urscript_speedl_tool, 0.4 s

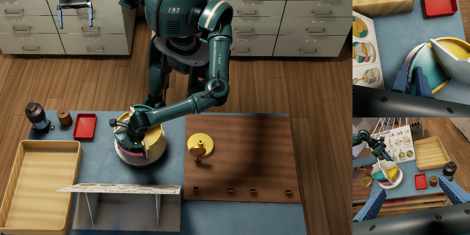R -430 1121 1234, 5 56 -83, -100 2 -5, 110. L -225 1363 819, -36 92 15, 41 1 91, 17. Base. Camera 1527, -2 82 57, 100 2 0

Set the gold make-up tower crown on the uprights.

speedl(in_tool([0.000, 0.000, 0.000, 0.00, 0.00, 0.00]), a=5) # right
rq_move(0) # right
speedl(in_tool([0.035, -0.004, -0.118, 0.11, -0.09, -0.07]), a=5) # left
rq_move(216) # left
set_base([0.000, 0.000, 0.000])
